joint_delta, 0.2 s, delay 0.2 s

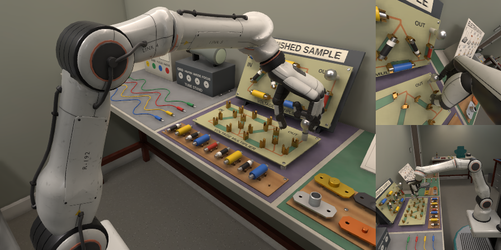R joints -3 15 86 -55 72 47, 698 -64 62, 0 -1 -100, 62 -79 0, 33, tips 21 32 176, 20 110 179, 9 62 105, -14 57 93, -30 56 85. Torso joints 258. Base. Camera 29 -460 483, 51 71 -49, 79 -61 -5

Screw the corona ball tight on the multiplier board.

R473501498492514510491t500500500i503484498m500500500r500499499l500500500 B500500501
